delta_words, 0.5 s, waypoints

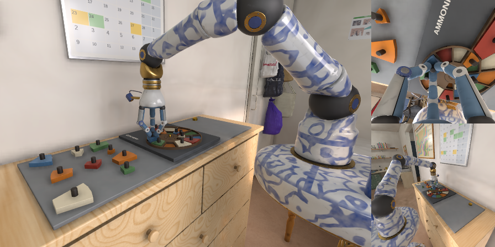R -111 204 622, -1 100 -1, 77 1 64, 7, tips 0 -13 146, 10 5 146, -9 5 147. Base. Camera 266, 0 27 96, 100 -2 0

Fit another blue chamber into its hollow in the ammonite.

R down 10 close 7t500506498i494496497m507495496 B500500500
